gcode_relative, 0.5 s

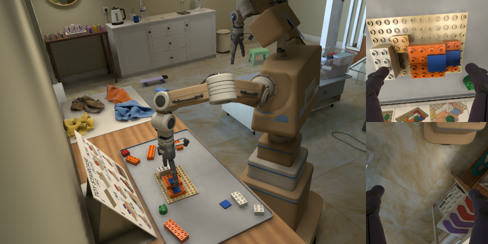R 349 -213 272, 0 0 -100, 0 100 0, 126, tips 0 -74 146, 0 74 147. L 233 637 79, 0 0 -100, -83 56 0, 119, tips 0 68 147, 0 -67 147. Base. Camera -360 1306 814, 53 -69 -50, -82 -57 -8

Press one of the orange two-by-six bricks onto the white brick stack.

T2 G91 G1 X-53.0 Y63.6 Z5.0 A0.0 B-0.5 C-26.0 S85.4
T2 M100 (thumb) 0.0 -8.4 -0.3
T2 M100 (index) 0.0 16.9 -0.3
